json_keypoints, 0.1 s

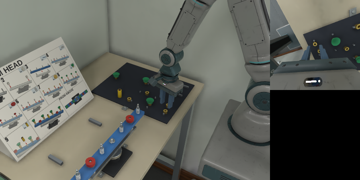R 391 -14 55, -1 0 -100, 96 -26 -1, 30. Base. Camera 97 761 738, 40 -69 -60, -86 -51 2
{"arm": {"points": [392.3, -14.1, 175.4, 366.8, -7.6, 55.7, 415.3, -20.7, 55.2]}, "base": [0.0, 0.0, 0.000]}

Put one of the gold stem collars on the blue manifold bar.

{"arm": {"points": [392.3, -14.0, 166.4, 366.9, -7.5, 46.6, 415.3, -20.7, 46.1]}, "base": [0.0, 0.1, 0.000]}
